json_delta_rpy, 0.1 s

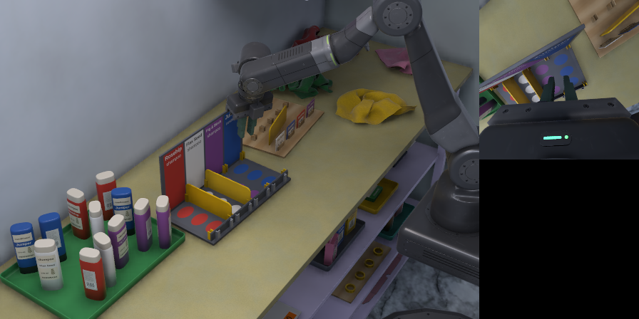R 601 164 157, 16 -7 -99, -43 -90 -1, 17. Base. Camera -291 1509 1212, 46 -68 -58, -83 -56 0

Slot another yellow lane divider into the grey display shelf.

{"arm": {"position": {"x": 4.3, "y": -23.9, "z": 0.8}, "rotation": {"roll": -0.3, "pitch": -0.2, "yaw": -4.2}}}
